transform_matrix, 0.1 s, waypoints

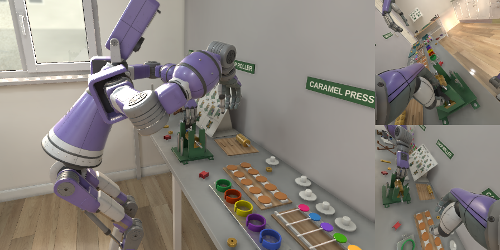R 418 -351 321, 0 0 -100, 76 65 0, 38, tips 15 20 124, 21 73 125, 4 73 126, -13 74 122. L 403 2 153, 0 0 -100, -1 100 0, 20, tips 15 -29 124, 21 -63 126, 4 -64 125, -12 -58 122. Base. Camera -26 -1156 592, 33 88 -35, 94 -34 1
right matrix: -0.646 0.763 0.003 0.418 0.763 0.646 0.002 -0.351 -0.001 0.004 -1.000 0.321; gripper: 0.038; thumb: 0.015 0.020 0.124; index: 0.021 0.073 0.125; middle: 0.004 0.073 0.126; ring: -0.013 0.074 0.122
left matrix: -1.000 -0.013 0.001 0.403 -0.013 1.000 0.001 0.002 -0.001 0.001 -1.000 0.153; gripper: 0.020; thumb: 0.015 -0.029 0.124; index: 0.021 -0.063 0.126; middle: 0.004 -0.064 0.125; ring: -0.012 -0.058 0.122
base: 0.000 0.000 0.000

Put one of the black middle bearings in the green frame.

right matrix: -0.643 0.766 -0.002 0.419 0.766 0.643 0.002 -0.351 0.003 -0.001 -1.000 0.320; gripper: 0.039; middle: 0.004 0.073 0.125; ring: -0.013 0.073 0.122
left matrix: -1.000 -0.008 0.007 0.402 -0.008 1.000 -0.003 0.003 -0.007 -0.003 -1.000 0.129; gripper: 0.005; thumb: 0.017 -0.046 0.119; index: 0.021 -0.052 0.122; middle: 0.004 -0.057 0.123; ring: -0.012 -0.055 0.121
